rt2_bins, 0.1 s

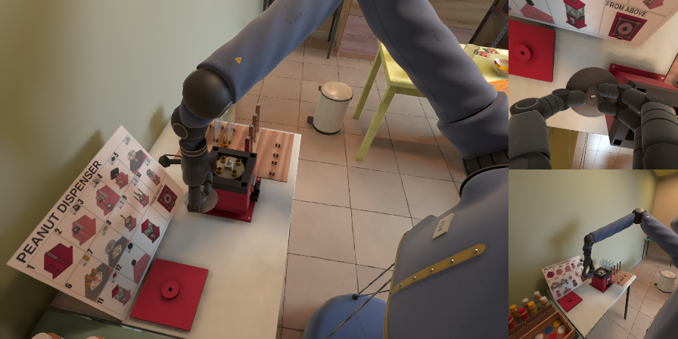R 720 90 152, 1 0 -100, 43 -90 0, 18, tips 0 -23 158, 15 17 160, -15 18 160. Base. Camera 402 451 788, 28 -61 -74, -89 -46 5

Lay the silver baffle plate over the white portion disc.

0 128 113 139 128 128 128 249 128 128 128 128 128 128 128 128 128 128 128 128
